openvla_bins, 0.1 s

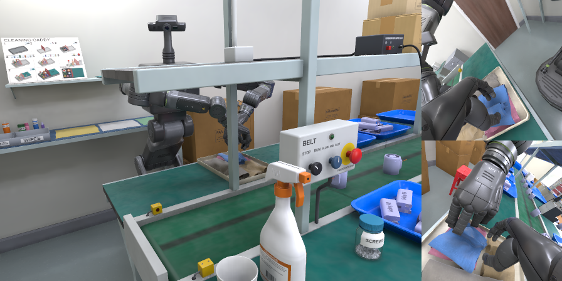R 121 31 1268, 3 94 33, 91 -16 37, 35, tips 15 22 124, 24 71 126, 7 72 125, -10 41 66, -22 39 59. L 107 9 1363, 5 98 20, 85 -15 51, 35, tips 15 -22 124, 23 -72 125, 6 -72 125, -10 -40 66, -22 -39 60. Base. Camera 461, -5 -96 -27

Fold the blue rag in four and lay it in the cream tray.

122 125 122 128 128 128 93 128 128 128 128 128 128 128 128 128 128 128 128 128 128 128 130 124 129 128 128 128 92 128 128 128 128 128 128 128 128 128 128 128 128 128 128 128 128 128 128
